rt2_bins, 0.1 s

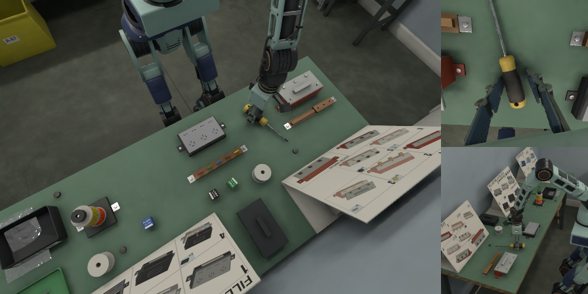R 454 113 23, 1 0 -100, 32 -95 0, 50. Base. Camera 681 -218 701, -26 21 -94, 52 85 5

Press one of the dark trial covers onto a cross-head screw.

0 128 128 128 128 128 128 162 128 128 128
